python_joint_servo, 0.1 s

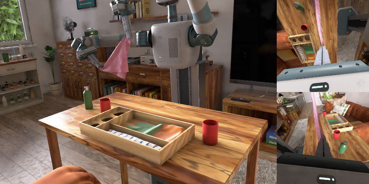R joints 96 80 -95 115 -38 56 -51, 497 -304 229, 9 87 -49, 95 -22 -22, 2. L joints 145 6 -117 93 141 -86 -23, 487 -41 401, 0 20 -98, -100 0 0, 2. Torso joints 605. Base. Camera 1425 802 460, -73 -63 -28, -64 77 -6
right.servo_j([1.673, 1.396, -1.659, 2.008, -0.661, 0.975, -0.894])
right.gripper.move(0.002)
left.servo_j([2.522, 0.102, -2.037, 1.615, 2.465, -1.501, -0.405])
left.gripper.move(0.002)
torso.move(0.605)
base.move(0.000, 0.000, 0.000)

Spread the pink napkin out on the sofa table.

right.servo_j([1.626, 1.355, -1.713, 2.044, -0.632, 0.870, -1.009])
right.gripper.move(0.003)
left.gripper.move(0.000)
